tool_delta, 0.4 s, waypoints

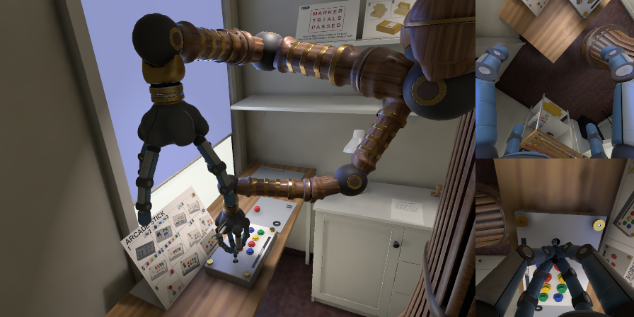R -66 753 865, 0 100 1, -37 -1 93, 9, tips 0 -12 179, 14 1 179, 0 16 179, -15 0 179. L -133 272 505, 0 100 0, 47 0 88, 195, tips 0 110 179, 110 0 179, 0 -110 179, -110 0 179. Base. Camera 1722, -3 39 92, 100 7 0

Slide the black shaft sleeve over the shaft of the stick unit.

R500501514500500500491t500509495i489501494m500487493r512499493 L501501500500500500500 B500500500
